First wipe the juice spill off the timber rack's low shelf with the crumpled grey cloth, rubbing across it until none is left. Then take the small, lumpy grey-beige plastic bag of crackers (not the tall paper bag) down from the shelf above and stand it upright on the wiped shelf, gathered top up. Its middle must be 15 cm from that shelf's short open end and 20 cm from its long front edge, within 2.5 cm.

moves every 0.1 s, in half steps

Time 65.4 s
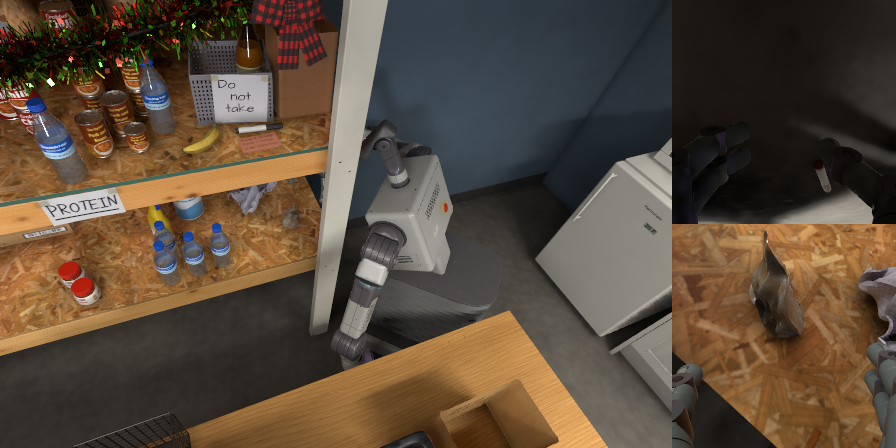C549 R495786544458582462413474541126t500425646i512574647m488574647e572779631 L579964399543587474562492578053t500536646i512466647m488465647e540820395

L502498500e462504525
Le464504525
L508500497498498500500t500499500m500501500
L529506493498496502500t500496499i500503499m500503499
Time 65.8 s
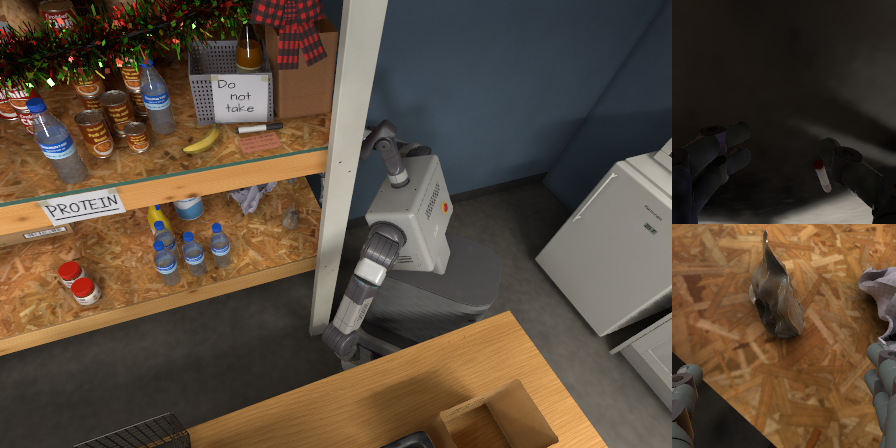C549 R495786544458582462413474541126t500425646i512574647m488574647e572779631 L579964399543587474562493578053t500535646i512466647m488465647e534820400

L551510491498494502500t500498500i500502500m500502500
L563512488496492504500t500498500
L564514486494492503500t500495500i500504500m500504500e547520512
L568516486496490504500t500499500i500501500m500501500e551520517
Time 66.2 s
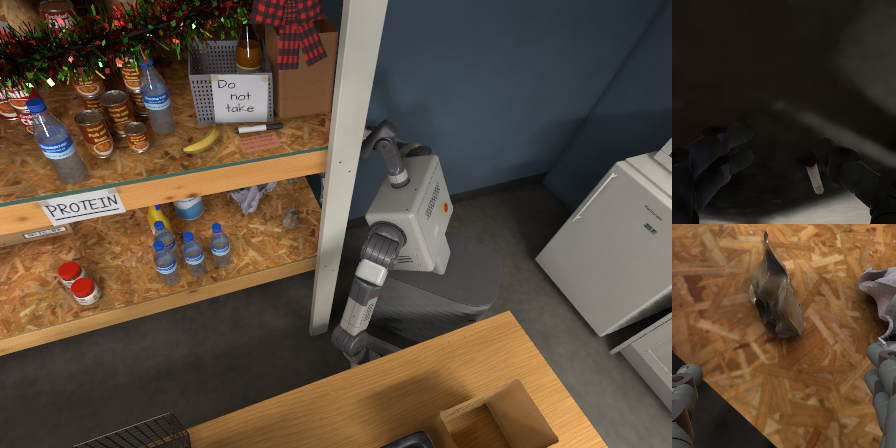C549 R495786544458582462413474541126t500425646i512574647m488574647e572779631 L591967396543586474557496582047t500532645i512468646m488468647e544824401

L563516488496492504500m500501500e555518517
L568514486496492504500e561516517
L562514485496492504500e556516521
L553512487496492504500e546514524
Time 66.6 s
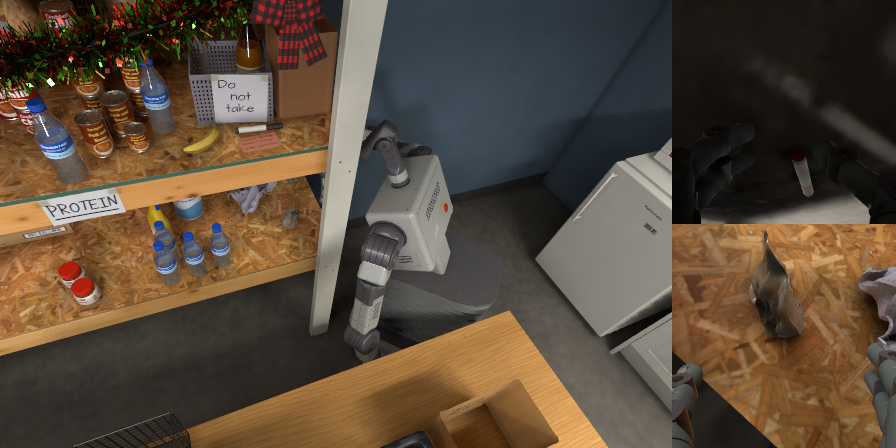C549 R495786544458582462413474541126t500425646i512574647m488574647e572779631 L604971393543587474552500585046t500532645i512469646m488469646e555827405

L535508493e528510521
L518502498498498502500e513506511
hold
hold
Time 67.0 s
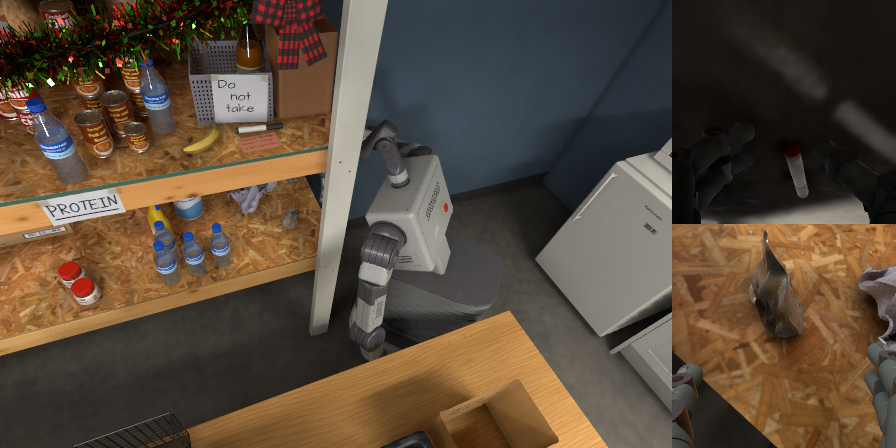C549 R495786544458582462413474541126t500425646i512574647m488574647e572779631 L609972392542587473550502586046t500532645i512469646m488469646e560829407

hold
L504500498
L508500497
L512500497
L512500497
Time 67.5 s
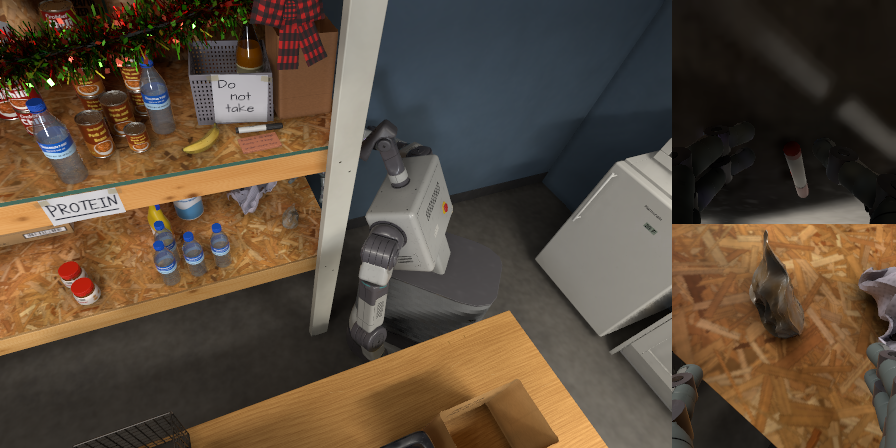C549 R495786544458582462413474541126t500425646i512574647m488574647e572779631 L610972392542587473550502586046t500532645i512469646m488469646e561829408

L512500497
L512502497
L510502497
L510500497
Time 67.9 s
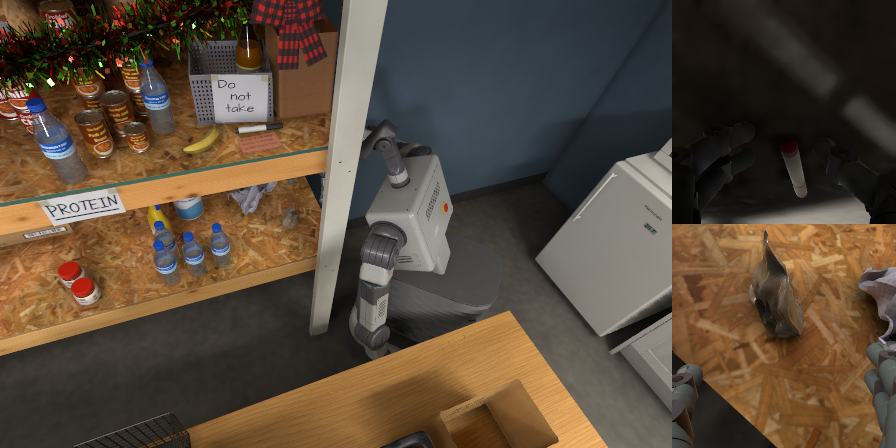C549 R495786544458582462413474541126t500425646i512574647m488574647e572779631 L613973391542587473550502586046t500532645i512469646m488469646e564829410

L512500497
L514500497
L512500497
L508500497
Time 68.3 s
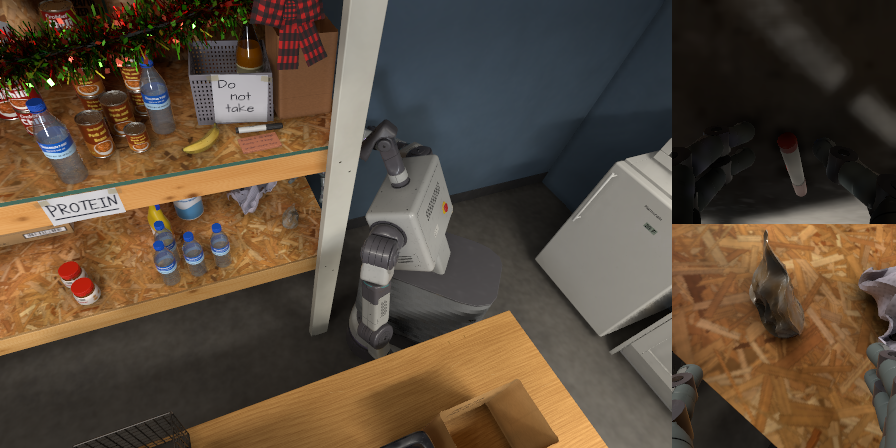C549 R495786544458582462413474541126t500425646i512574647m488574647e572779631 L615973390542587473550502586046t500532645i512469646m488469646e567830411

L510500497
L512500497
L512500497
L512500497
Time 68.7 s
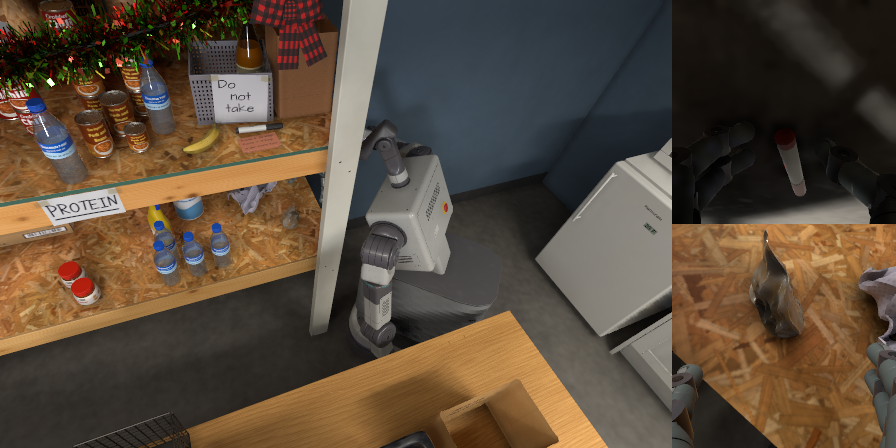C549 R495786544458582462413474541126t500425646i512574647m488574647e572779631 L618974390542587473550502586046t500532645i512469646m488469646e570830413

L512500495
L512500495
L512500495
L512500497
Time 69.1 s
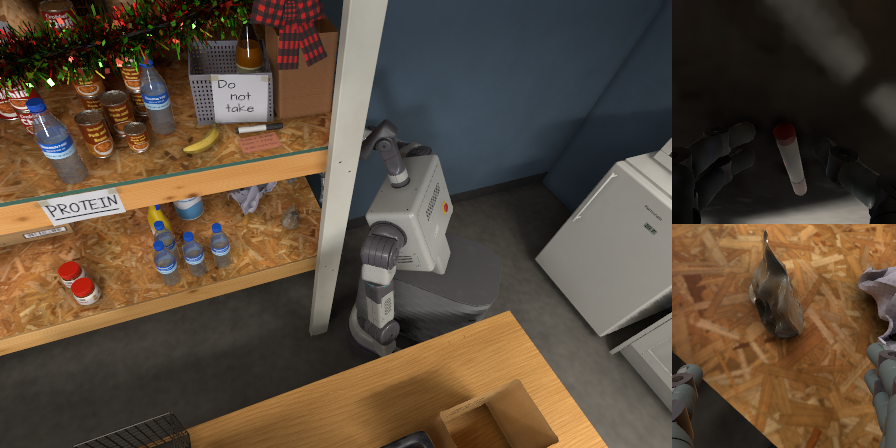C549 R495786544458582462413474541126t500425646i512574647m488574647e572779631 L619974389542587473550502586046t500532645i512469646m488469646e574830415

L498498502
Li500499501
L494498503i500500501
hold
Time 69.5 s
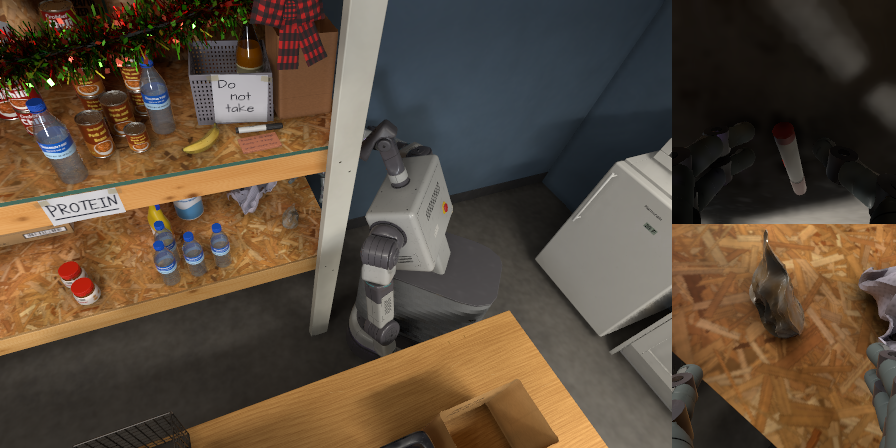C549 R495786544458582462413474541126t500425646i512574647m488574647e572779631 L619974389542587473550502586046t500532645i512469646m488469646e574830415

hold
Li500499501
L500498500t500499500i500501500m500501500
Lt500495499i500504499m500504499
hold
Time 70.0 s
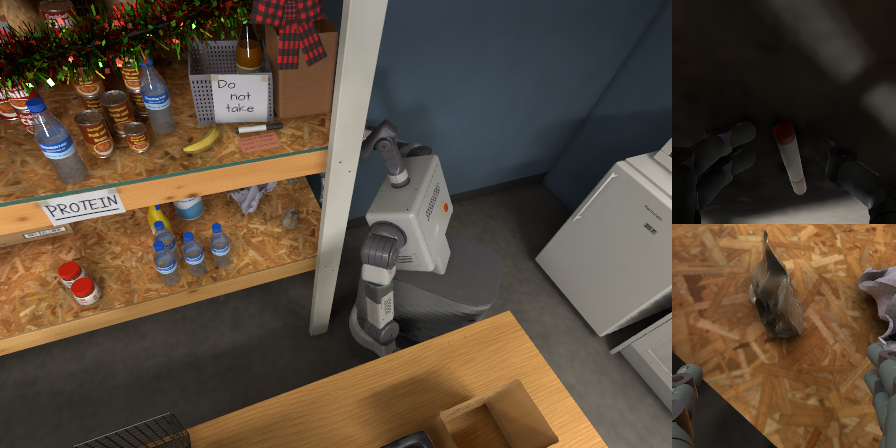C549 R495786544458582462413474541126t500425646i512574647m488574647e572779631 L619974389542587473550502586043t500530645i512470647m488470646e573830414

Lm500503500
Lt500498500i500502500m500502500
Lt500502501i500499501m500499501
Lt500497501i500504501m500504501
hold
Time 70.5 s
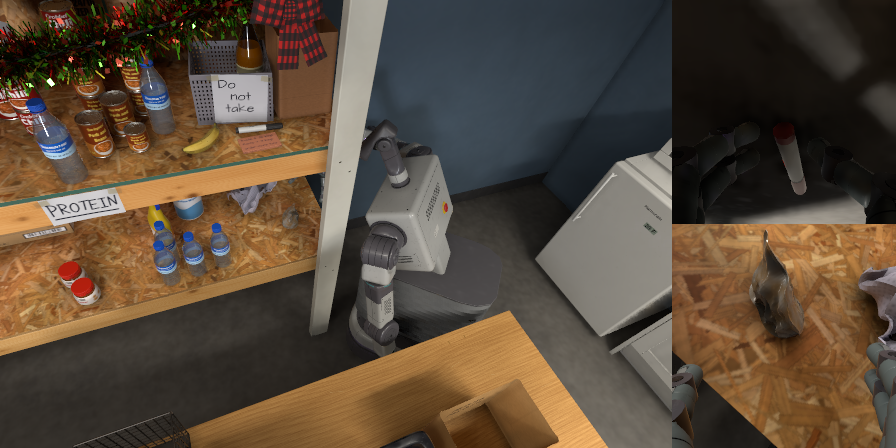C549 R495786544458582462413474541126t500425646i512574647m488574647e572779631 L619974389542587473550502586036t500526645i512474647m488474647e573830414

Lt500496500i500505500m500505500
Lt500495500i500506500m500506500
Lt500495500m500506500
Lt500495500i500506500m500505500
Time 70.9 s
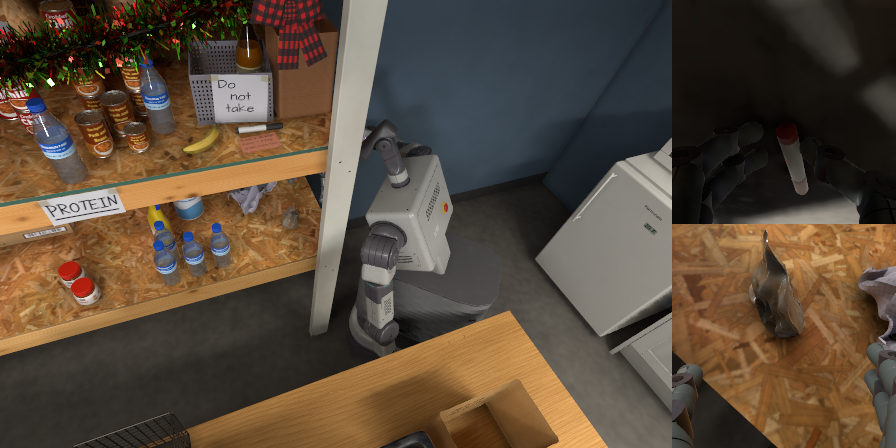C549 R495786544458582462413474541126t500425646i512574647m488574647e572779631 L619974389542587473551503586026t500521645i512475647m488481647e573830414

Lt500495500i500506499m500506499
Lt500495500i500507499m500506500
Lt500496500m500505500
Lt500495500m500505500
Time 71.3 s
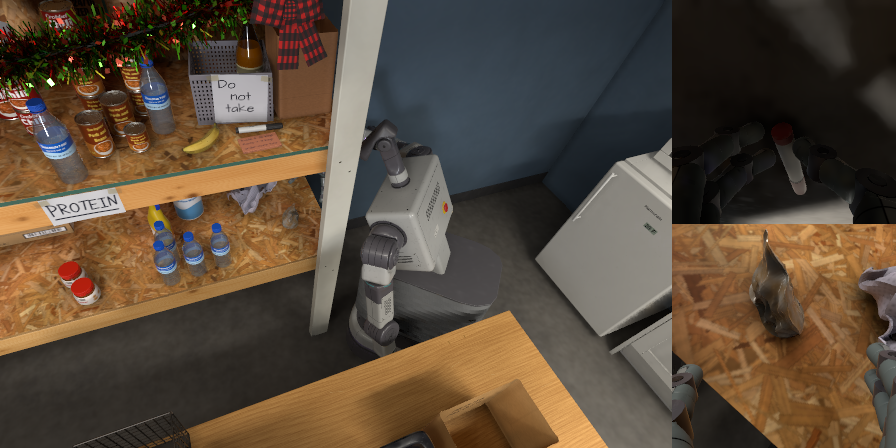C549 R495786544458582462413474541126t500425646i512574647m488574647e572779631 L619974389541587473551503586017t500516645i512476647m488486647e573830414

Lt500496500m500505500
Lt500495500i500506499m500505500
Lt500495500m500505500
Lt500501500i500506500m500501500
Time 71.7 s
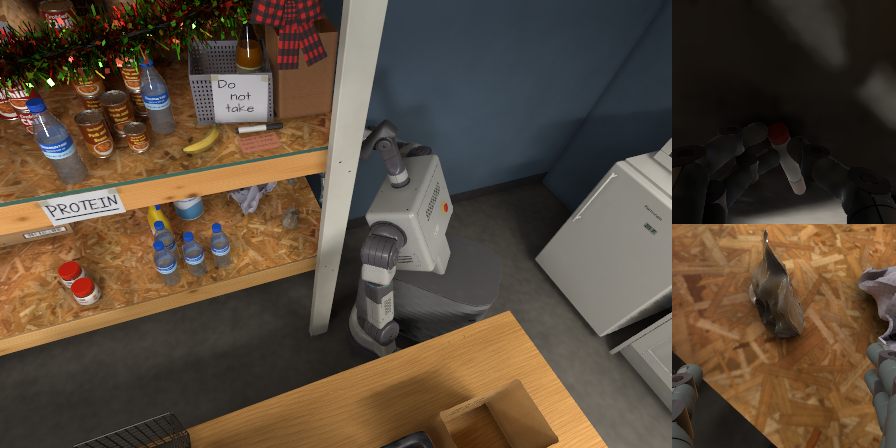C549 R495786544458582462413474541126t500425646i512574647m488574647e572779631 L619974389542587473551503586009t500511646i512480647m488490648e573830414

Lt500501500i500502500
Lt500496498i500503499m500505498
Lt500493497i500505498m500506497
hold
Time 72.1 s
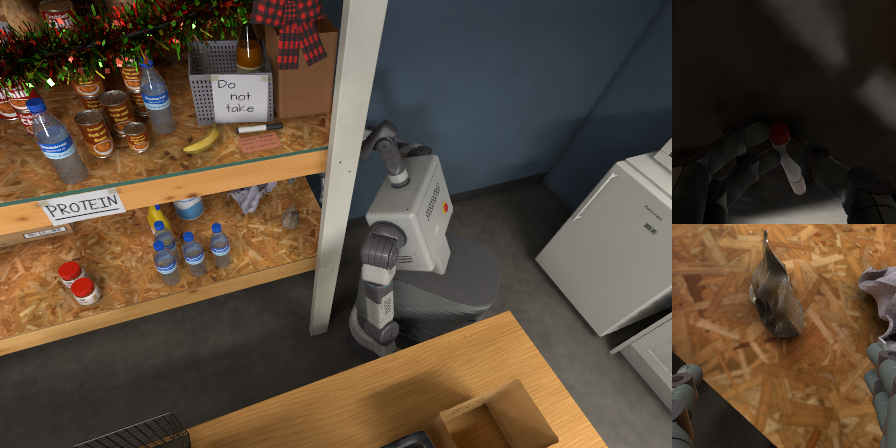C549 R495786544458582462413474541126t500425646i512574647m488574647e572779631 L619974389542587473550502586008t500510645i512481646m488490647e573830414

Lm500506498
Lt500495499
Lt500496499i500503499
Li500502499
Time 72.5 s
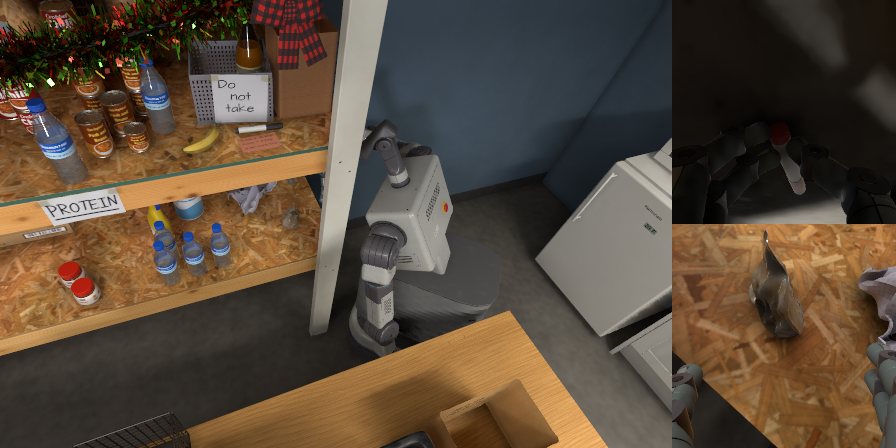C549 R495786544458582462413474541126t500425646i512574647m488574647e572779631 L619974389542587473550502586008t500510645i512481646m488490647e573830414

Li500503499
L496500502t500495498m500507497
L486500501
L474498504
L461498505
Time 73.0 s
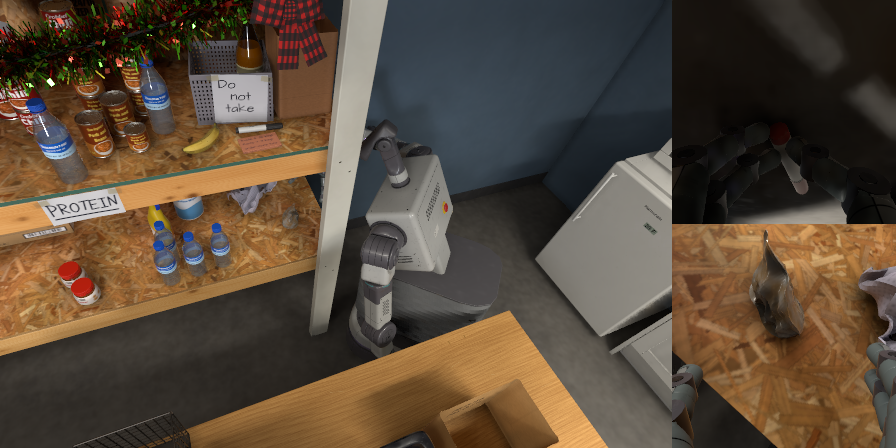C549 R495786544458582462413474541126t500425646i512574647m488574647e572779631 L616974390542587473550502586007t500510645i512481646m488491647e570830413

L453498506
L447498505e460496480
L443498507e464494481
L441498509e463494485
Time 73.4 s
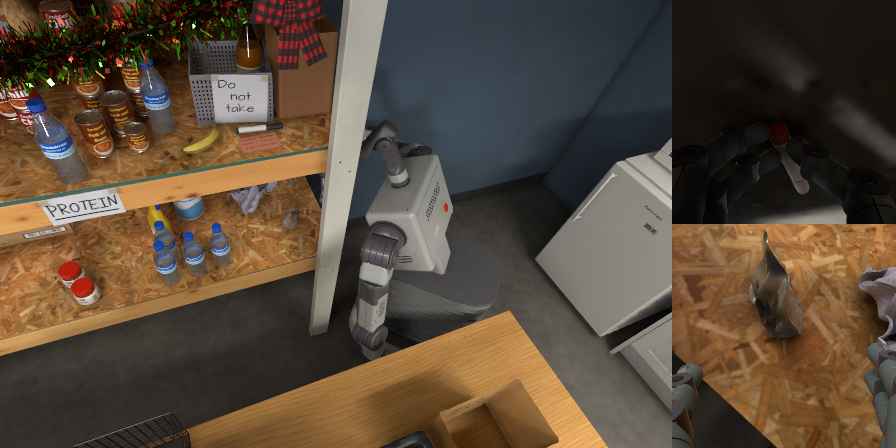C549 R495786544458582462413474541126t500425646i512574647m488574647e572779631 L605974391542587473550502586007t500510645i512481646m488491647e562829408

L439500513e459496490
L438500515e456498494
L436500518e456498498
L428498520e454496502
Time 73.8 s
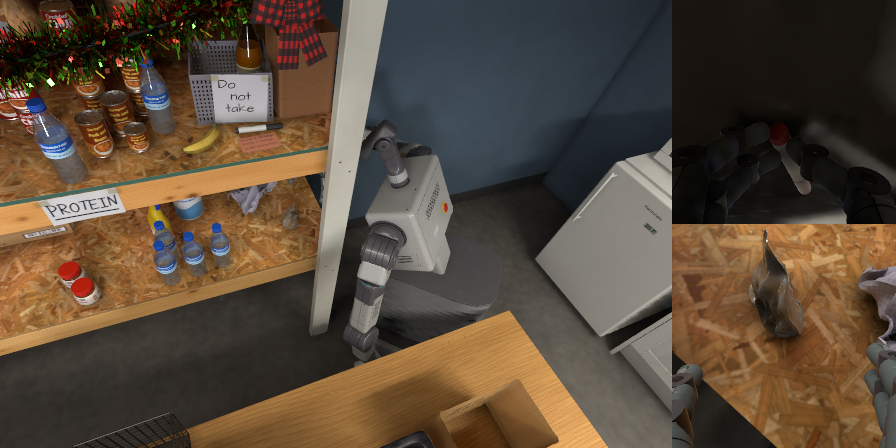C549 R495786544458582462413474541126t500425646i512574647m488574647e572779631 L592974394542587473550502586007t500510645i512481646m488491647e554828407

L428498524e453496506
L425498525
L427500526
L425500527
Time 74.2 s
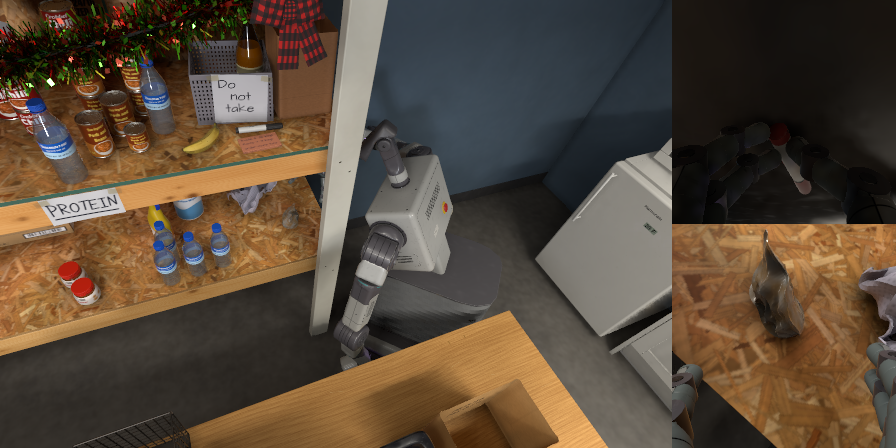C549 R495786544458582462413474541126t500425646i512574647m488574647e572779631 L577974399542587473550502586007t500510645i512481646m488491647e545827408

L425500527
L425498525
L425498527e466500523
L425500527e467502527
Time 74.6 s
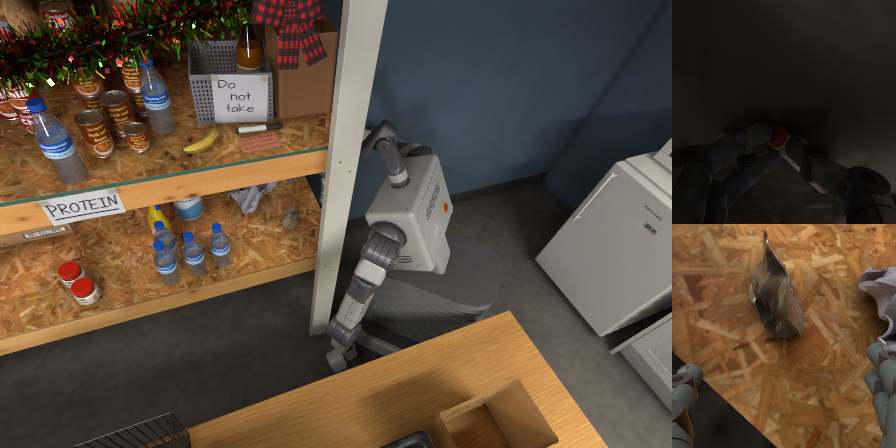C549 R495786544458582462413474541126t500425646i512574647m488574647e572779631 L561974405542587473550502586006t500510645i512483646m488491647e538827410

L427500528e473504530
L427500526e477504530
L423498527e481506534
L423498527e484508541
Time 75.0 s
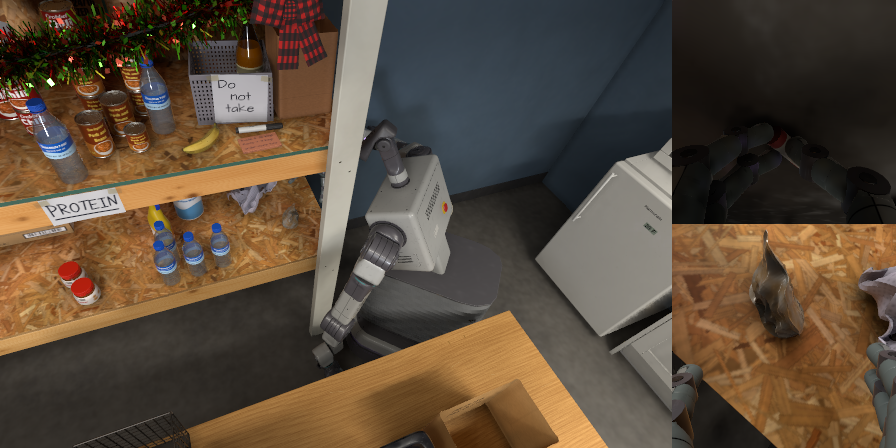C549 R495786544458582462413474541126t500425646i512574647m488574647e572779631 L548974409542587473550502586005t500510645i512484645m488491647e532827415

L431498526e488508543
L446500521e492510539
L465500513e497508530
L483498507e500506518
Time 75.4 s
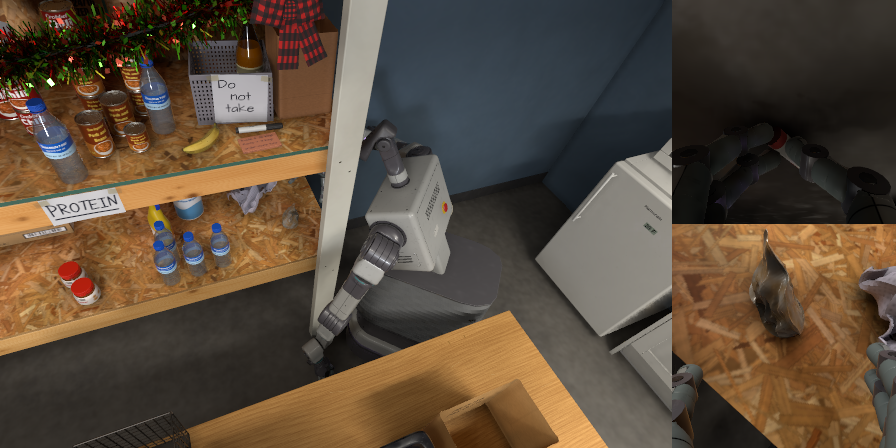C549 R495786544458582462413474541126t500425646i512574647m488574647e572779631 L537974414543586473550502586006t500510645i512484645m488491647e530828422

Le505504510
hold
Lm500505498
Lt500498499m500503499
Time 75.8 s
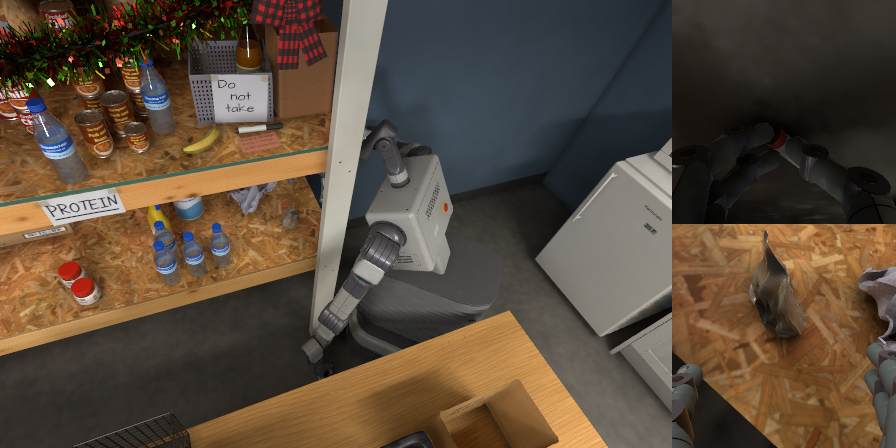C549 R495786544458582462413474541126t500425646i512574647m488574647e572779631 L536974414542587473550502586006t500510645i512484645m488490647e530828422

Lt500501500m500499500
Li500499500
Lt500502500i500498500m500498500
Lt500503500i500497500m500497500
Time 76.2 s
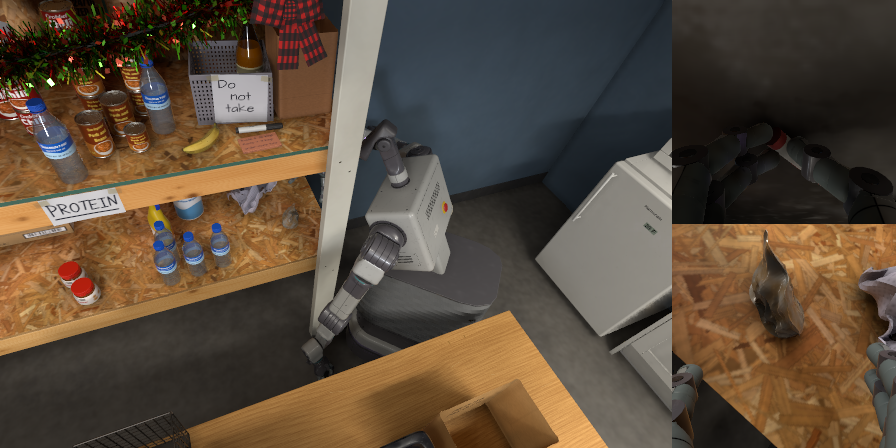C549 R495786544458582462413474541126t500425646i512574647m488574647e572779631 L536974414542587473550502586008t500511645i512483645m488489647e530828422

L502498500t500504500i500496500m500496500
Lt500512501i500490501m500487500
Lt500516500i500482501m500480499
Lt500515500i500478501m500481499
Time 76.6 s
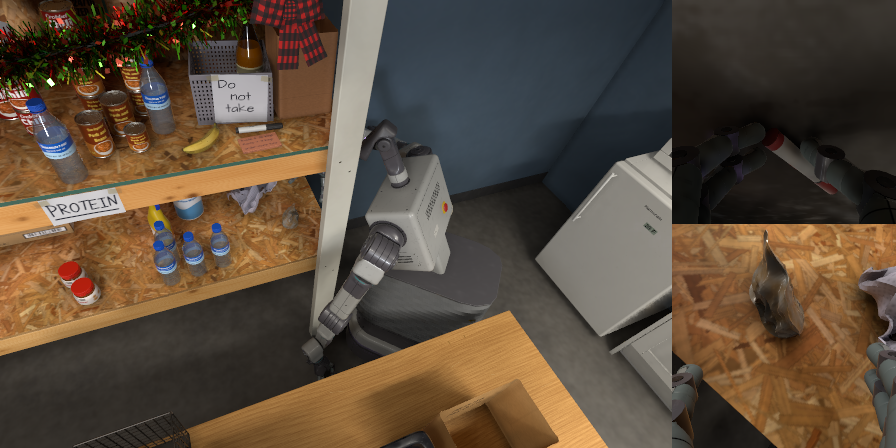C549 R495786544458582462413474541126t500425646i512574647m488574647e572779631 L536974414542587473550502586033t500525646i512474645m488475646e530828423

Li500477501m500491500
Li500481500m500498500
Li500485500
L502482496
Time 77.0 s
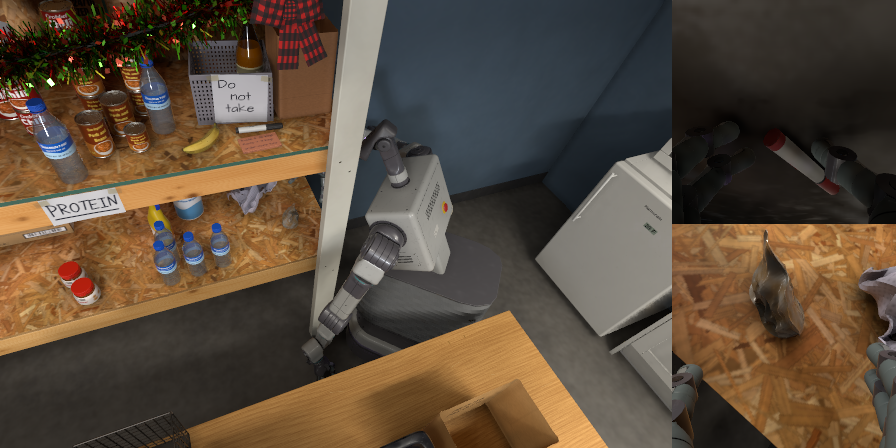C549 R495786544458582462413474541126t500425646i512574647m488574647e572779631 L536974414542587473550502586052t500531645i512455646m488469646e530828423

L508460497i500495501m500501500
L515446493i500507501
L520448496i500512501
L518462498i500513500
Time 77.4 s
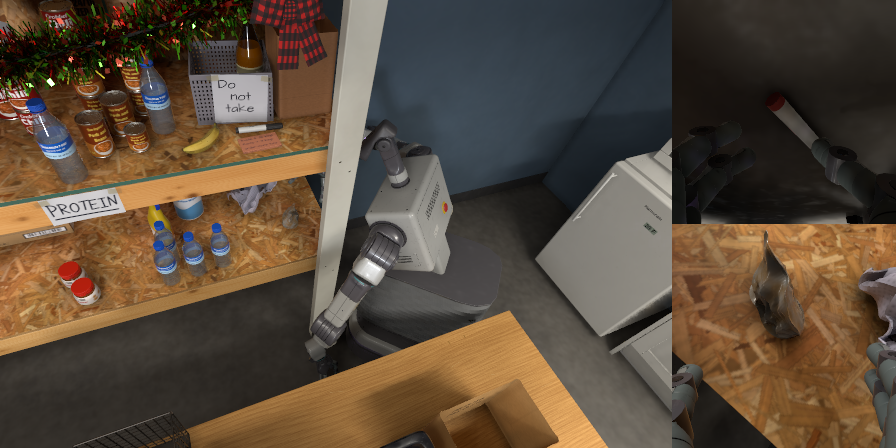C549 R495786544458582462413474541126t500425646i512574647m488574647e572779631 L539964413542587473550502586049t500531645i512460647m488470646e524820409

L510482499i500510500
Li500507500
Li500505500
L500496500i500501500
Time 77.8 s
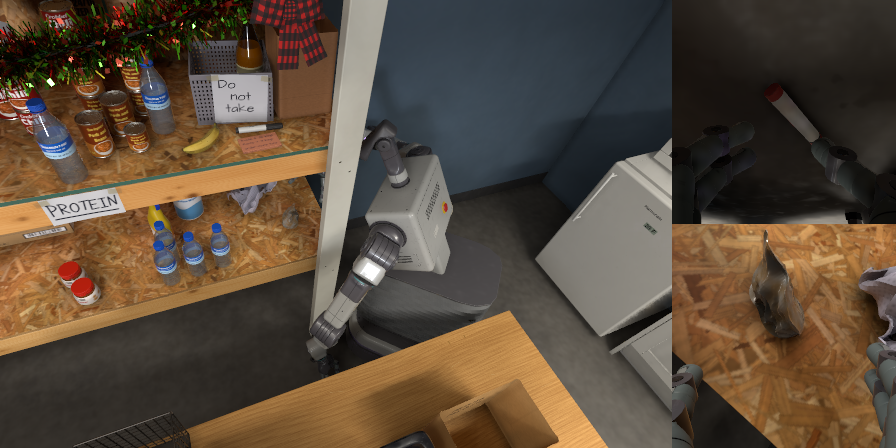C549 R495786544458582462413474541126t500425646i512574647m488574647e572779631 L540964413542587473550502586045t500531645i512469647m488470646e523819406

L500496500502506500500
L502496500502514500500t500496500i500503500m500502500
L504498500504522498500t500498500
L506498503508530499500t500497500i500502500
